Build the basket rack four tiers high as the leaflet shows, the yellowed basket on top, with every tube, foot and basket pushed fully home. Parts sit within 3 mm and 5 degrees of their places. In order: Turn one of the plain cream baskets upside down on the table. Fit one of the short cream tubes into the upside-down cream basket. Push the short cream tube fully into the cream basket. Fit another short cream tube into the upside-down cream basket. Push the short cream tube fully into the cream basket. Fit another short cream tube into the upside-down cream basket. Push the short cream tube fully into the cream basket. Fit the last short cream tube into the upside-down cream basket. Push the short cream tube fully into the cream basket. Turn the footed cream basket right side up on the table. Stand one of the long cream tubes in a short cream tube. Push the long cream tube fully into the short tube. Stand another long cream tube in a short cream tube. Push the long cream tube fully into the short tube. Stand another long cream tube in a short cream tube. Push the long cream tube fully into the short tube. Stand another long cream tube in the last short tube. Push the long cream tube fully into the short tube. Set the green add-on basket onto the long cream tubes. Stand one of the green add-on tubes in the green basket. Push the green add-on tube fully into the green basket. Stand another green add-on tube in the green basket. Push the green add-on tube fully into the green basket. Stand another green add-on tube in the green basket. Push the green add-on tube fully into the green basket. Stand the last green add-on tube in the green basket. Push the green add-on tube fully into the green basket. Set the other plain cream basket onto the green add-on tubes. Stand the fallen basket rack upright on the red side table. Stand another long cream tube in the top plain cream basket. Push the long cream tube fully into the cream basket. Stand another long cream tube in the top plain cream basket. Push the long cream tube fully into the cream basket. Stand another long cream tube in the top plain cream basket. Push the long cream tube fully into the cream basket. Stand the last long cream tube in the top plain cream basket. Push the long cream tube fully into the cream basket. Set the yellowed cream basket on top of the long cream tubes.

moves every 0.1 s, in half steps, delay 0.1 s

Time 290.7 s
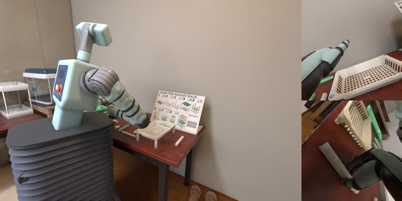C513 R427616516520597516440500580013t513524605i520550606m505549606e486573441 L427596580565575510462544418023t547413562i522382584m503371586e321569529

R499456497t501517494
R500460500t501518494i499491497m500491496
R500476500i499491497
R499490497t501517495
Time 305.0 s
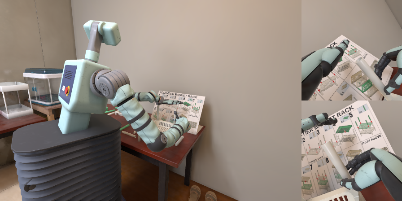C513 R546594501451531582586498552019t513521605i521554606m506553607e503578394 L542579510549587496417545468024t547413562i522382584m503371586e434558533

R513494462490504498500t500485500i499516500m500516499 L434494566475480498500e433524535
R513492458484506496500t500485500i500515500m500515500 L431498567477480497500e432522535
R506496464476508496500t500491500 L427504567480478496500e426524528
R498498473470510494500t500497500 L424508568482478497500
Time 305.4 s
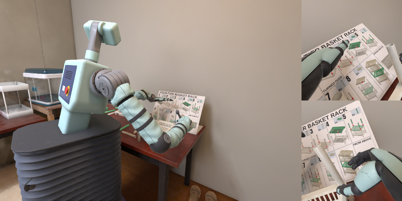C513 R549594492456543579588503548056t513504605i520573606m506573606e508573384 L525579526553584487426539445024t547413562i522382584m503371586e414566542

R494498478468510493500 L422510567486478498500
R492500482468512493500 L423514566489478500500
R494500482468512493500 L422516563492480499500e423512514
R494500482467512495500 L421518560492480499500e421506513
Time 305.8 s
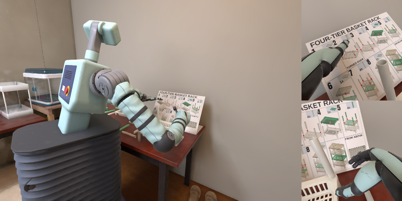C513 R549595487465563569592508538058t513504605i520574606m506574606e509570380 L508581540557582489437534431024t547413562i522382584m503371586e397570545

R494500482467512495500 L420518558494480500500
R494502482466512493500 L419518555496482498500
R492502482466512493500 L415520554498482499500
R492500482468512493500 L416522552499482502500e424496497
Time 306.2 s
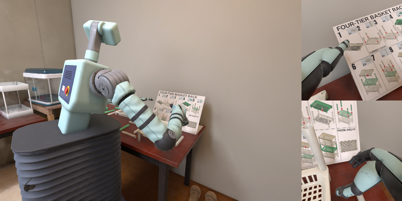C513 R548596483474578556595512528058t513504605i520574606m506575606e510570382 L493585551559580493446532422024t547413562i522382584m503371586e383571545

R494502482468512493500 L416522547501482503500e426492495
R494502482466512494500 L414520545502482501500e426492491
R494502482466510494500 L413520544504484502500e425490487
R493502484466510494500 L412520541504484502500e427488483
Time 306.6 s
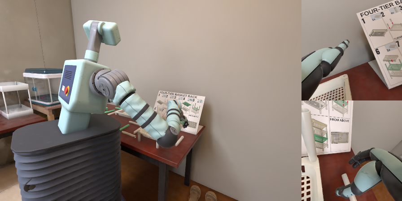C513 R548597478483591537598512516058t513504605i520574606m506575606e513568385 L474590562559581501457532416024t547413562i522382584m503371586e366569544

R492504484467512495500 L411520537506484502500e430486480
R493504484467512495500 L410520534507484505500e432484476
R494504482466512494500 L409520532507484505500e436482471
R494504482466510494500 L410520530507486505500
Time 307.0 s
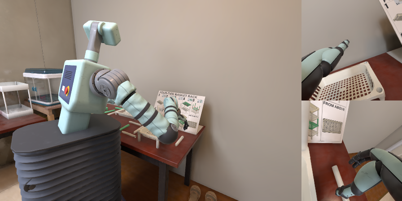C513 R547599474490598515599510504058t513504605i520574606m506575606e515568392 L454594571556582511466535413024t547413562i522382584m503371586e349566539

R493504484467510495500 L413522527508488506500
R493506484467512495500 L419522523511488505500
R493510484467512495500 L439516516507490503500
R493516486470510494500 L462510508505494504500e482494486
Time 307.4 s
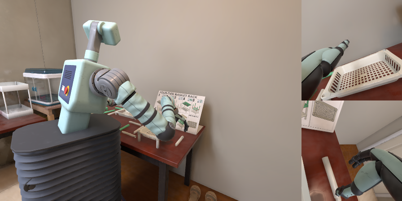C513 R546600470495599491600505493058t513504605i520574606m506575606e513570401 L435600577552583521473539412024t547413562i522382584m503371586e335562531

R496524490476506495500 L481504503e493496497
R498530490484504498500
R497528492489504500500
R497520497
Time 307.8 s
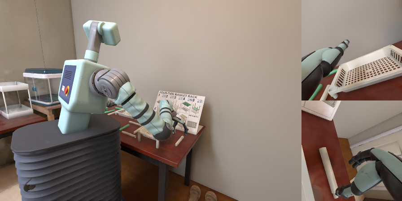C513 R546606467497597476599500487058t513504605i520574606m506575606e510572407 L432601578550583523473540412024t547413562i522382584m503371586e332561529

R499508497
hold
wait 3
R499498497
L502498496
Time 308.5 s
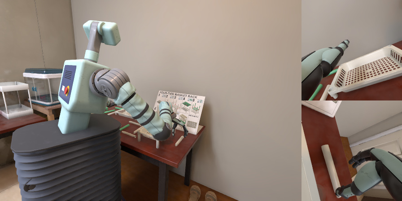C513 R546608467496597475599500487058t513504605i520574606m506575606e510573407 L432601578550583523474540412024t547413562i522382584m503371586e333561529

R501498498
hold
hold
hold
R499510497t500504500i500496500m500495500
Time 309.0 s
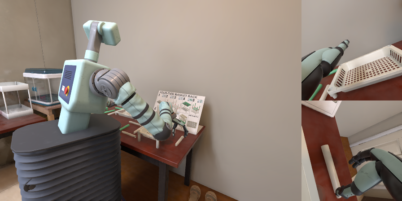C513 R546608467496597475599500487058t513504605i520574606m506575606e510572407 L432601578550583523474540412024t547413562i522382584m503371586e333561529

R497522497
R497528497t500504500i500496500m500495500
R498530499t500504500i500496500m500494500
R498526499501502498500t500504500i500495500m500494500
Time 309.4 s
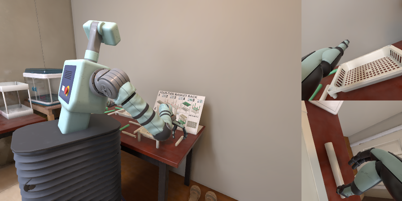C513 R546613466497597474599500487050t513507605i520571606m506570606e510573406 L432601578550583523474540412024t547413562i522382584m503371586e333561529

R499522497i500495500m500494500
R499514497500500500500t500504500i500495500m500494500
R499506497t500504500i500495500m500494500e508492501
Rt500504500i500494500m500494500
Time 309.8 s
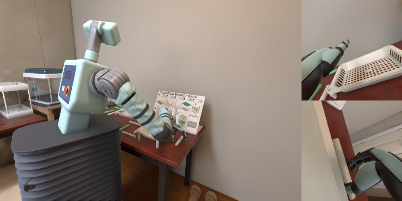C513 R546618466497597474599499486040t513511605i520565606m506563606e510573407 L432601578550583523474540412024t547413562i522382584m503371586e333561529

R501498498t500504500i500494500m500494500
Rt500505500i500494500m500494500
Rt500505500i500494500m500494500
Rt500505500i500494500m500493500
